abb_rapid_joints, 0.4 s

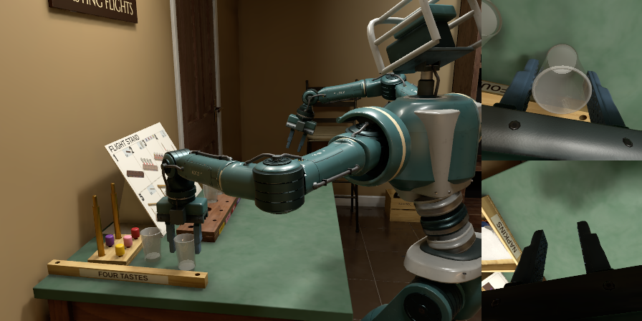R joints 111 27 -118 69 -65 63 -90, 623 -160 138, 24 18 -95, -78 -54 -30, 35. L joints 100 101 -102 101 88 -88 -49, 312 553 52, 0 -1 -100, -76 -65 1, 51. Torso joints 359. Base. Camera -461 1009 488, 75 -62 -25, -64 -77 -3
T_ROB_R: MoveAbsJ [110.9,27.1,-118.2,68.8,-65.1,63.0,-90.0], vmax, fine, tool0;
T_ROB_R: g_MoveTo 35.0;
T_ROB_L: MoveAbsJ [99.8,100.8,-102.4,100.9,88.2,-87.7,-49.4], vmax, fine, tool0;
T_ROB_L: g_MoveTo 51.4;
Set_torso [359.3];
Set_base [0.0,0.0,0.0];

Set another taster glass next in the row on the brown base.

T_ROB_L: MoveAbsJ [101.5,100.1,-96.6,101.2,89.5,-95.0,-48.5], vmax, fine, tool0;
T_ROB_L: g_MoveTo 48.8;
Set_base [0.0,0.2,0.0];
